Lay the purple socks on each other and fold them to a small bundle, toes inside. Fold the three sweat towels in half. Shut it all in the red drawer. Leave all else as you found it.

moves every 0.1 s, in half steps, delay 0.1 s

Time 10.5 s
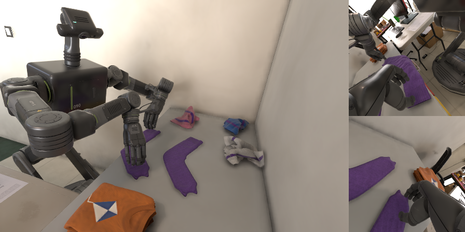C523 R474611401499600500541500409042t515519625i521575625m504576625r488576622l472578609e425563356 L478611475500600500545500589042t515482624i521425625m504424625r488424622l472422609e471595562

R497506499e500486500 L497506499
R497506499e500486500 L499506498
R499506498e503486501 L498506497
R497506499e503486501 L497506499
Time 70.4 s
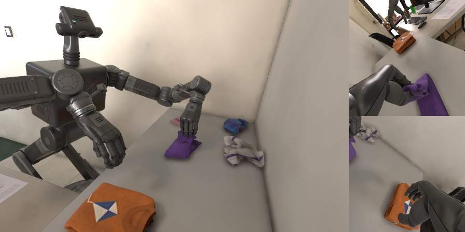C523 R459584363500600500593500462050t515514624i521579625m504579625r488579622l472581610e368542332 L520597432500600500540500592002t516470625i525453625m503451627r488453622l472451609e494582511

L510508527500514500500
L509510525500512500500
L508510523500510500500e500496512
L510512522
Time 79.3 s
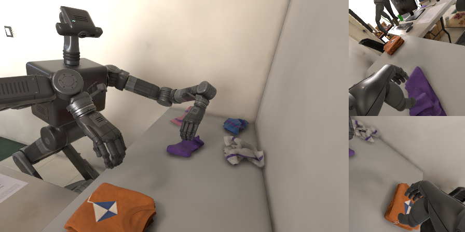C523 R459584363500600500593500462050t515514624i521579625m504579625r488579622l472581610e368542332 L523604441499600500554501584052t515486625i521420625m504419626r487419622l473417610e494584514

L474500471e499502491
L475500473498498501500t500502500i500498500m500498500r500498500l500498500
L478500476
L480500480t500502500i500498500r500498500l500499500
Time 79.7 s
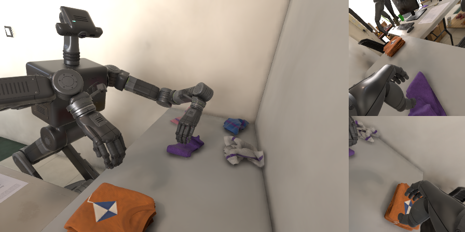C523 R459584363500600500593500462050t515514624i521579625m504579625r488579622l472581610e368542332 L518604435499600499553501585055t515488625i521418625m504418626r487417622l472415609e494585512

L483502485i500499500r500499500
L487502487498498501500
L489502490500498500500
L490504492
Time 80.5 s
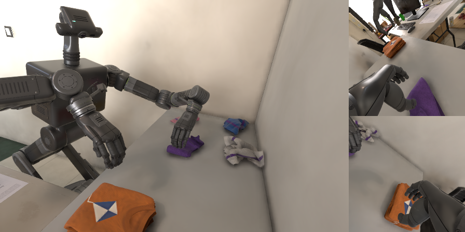C523 R459584363500600500593500462050t515514624i521579625m504579625r488579622l472581610e368542332 L514607431499600499552501585057t515489625i521417625m504417626r487416622l472414610e493587510

L493510497502498499500
L493510497
L494510499
L497510499
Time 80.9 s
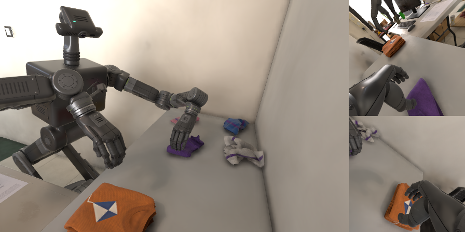C523 R459584363500600500593500462050t515514624i521579625m504579625r488579622l472581610e368542332 L513609430499600500551500586057t515489625i521417625m504417626r487416622l472414610e492588510

L498508501
L498506501
hold
hold
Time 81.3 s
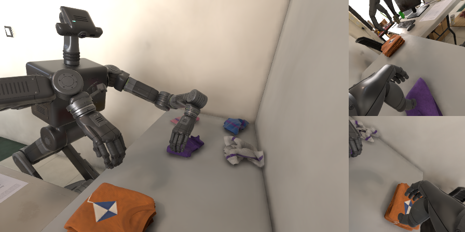C523 R459584363500600500593500462050t515514624i521579625m504579625r488579622l472581610e368542332 L513611429499600500552500586057t515489625i521417625m504417626r487416622l472414610e492589510

hold
L502492506
L505484508
L508478512
L510476515
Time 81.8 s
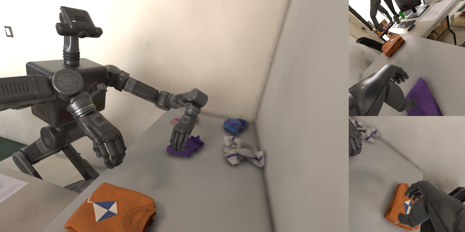C523 R459584363500600500593500462050t515514624i521579625m504579625r488579622l472581610e368542332 L514609431499600500551500586057t515489625i521417625m504417626r487416622l472414610e492588511

L512476519
L513476520
L515480524
L517486527t500499500m500501500r500501500l500501500
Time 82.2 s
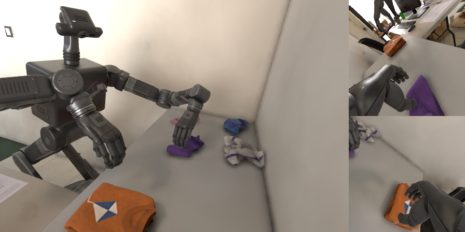C523 R459584363500600500593500462050t515514624i521579625m504579625r488579622l472581610e368542332 L517605434499600500551500586057t515489625i521417625m504417626r487416622l472414610e493585512

L518494531i500501500
L520496535t500500499i500501500
L522498538t500495500i500503500m500502500r500501500
L523498540t500499500i500502500m500501500r500502500l500501500
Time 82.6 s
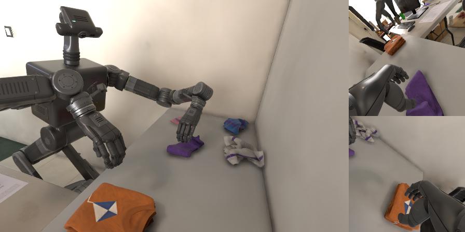C523 R459584363500600500593500462050t515514624i521579625m504579625r488579622l472581610e368542332 L521604441499600500552500586055t515488624i521418625m504418626r487417622l472416610e494585516

L523500543t500494500i500503500m500502500
L523500543501500497500t500499500i500501500l500501500
L523500543t500501500
L523498543t500502500r500501500l500501500
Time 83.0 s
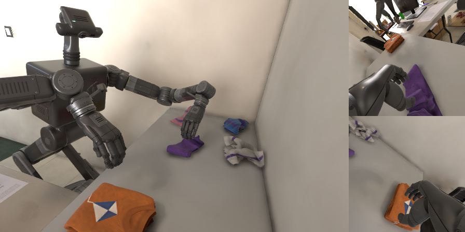C523 R459584363500600500593500462050t515514624i521579625m504579625r488579622l472581610e368542332 L526604449500600500552500586050t515485624i521420625m504420626r487419622l472417610e493584520

L521500541500502500500t500501500
L520500539i500501500r500501500
L517500534
L514498529
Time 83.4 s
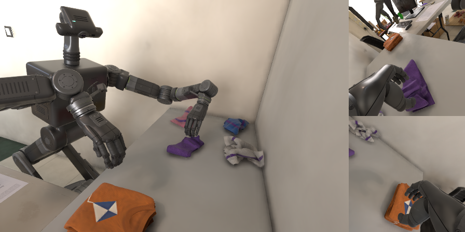C523 R459584363500600500593500462050t515514624i521579625m504579625r488579622l472581610e368542332 L530605456500600500552500585051t515486624i521421625m504420626r487420622l472418610e493583523

L509498518
hold
hold
hold
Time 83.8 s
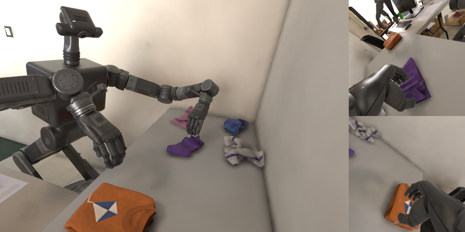C523 R459584363500600500593500462050t515514624i521579625m504579625r488579622l472581610e368542332 L532605458500600500552500585051t515486624i521421625m504420626r487420622l472418610e493583524

hold
hold
L497498499
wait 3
L498500501t500499500m500501500r500501500l500501500
L504502502
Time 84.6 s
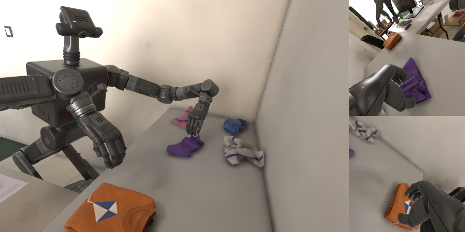C523 R459584363500600500593500462050t515514624i521579625m504579625r488579622l472581610e368542332 L532605458500600500552500585051t515486624i521421625m504420626r487420622l472418610e493583524

L507504503i500501500
L508506502t500499500r500501500
L508506502
L508506505t500499500i500501500m500501500r500501500l500501500
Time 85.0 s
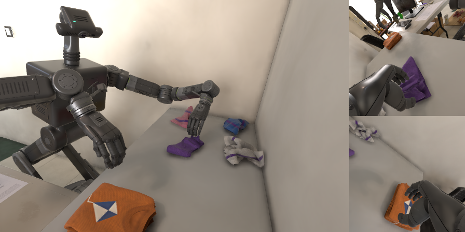C523 R459584363500600500593500462050t515514624i521579625m504579625r488579622l472581610e368542332 L533606458500600500552500585049t515485624i521422626m504421626r487421622l472419610e493583523

L508506505
L507508503t500499500
L507508503t500499500i500501500m500502500r500501500
L507506503t500496500i500502500l500501500
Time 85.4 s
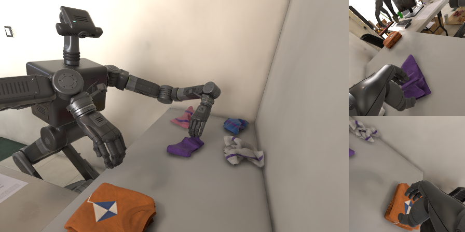C523 R459584363500600500593500462050t515514624i521579625m504579625r488579622l472581610e368542332 L535608459500600500552500585047t515484624i521422626m504422626r488421622l472419610e493583522

L506506501t500499500i500501500r500501500l501500500
L506508501r500501500
L503510501l500501500
L501510502
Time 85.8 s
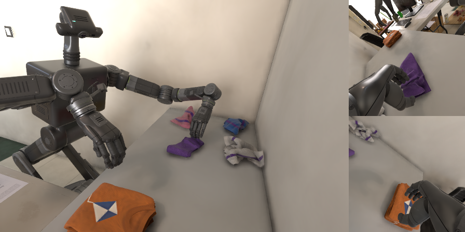C523 R459584363500600500593500462050t515514624i521579625m504579625r488579622l472581610e368542332 L536610459500600500552500585044t515483624i521424626m504424626r488422622l473420610e494583522

L498510501
L498510501
L498510501
L498510501
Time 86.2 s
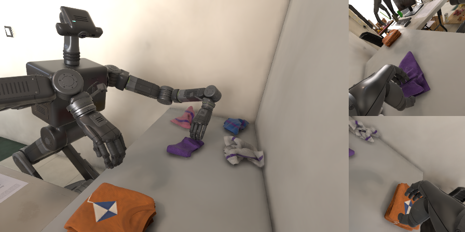C523 R459584363500600500593500462050t515514624i521579625m504579625r488579622l472581610e368542332 L536613459500600500552500585045t515483624i521424626m504424626r488423622l472421610e493584522

L498510501
L498510501
L498510501
L498510501
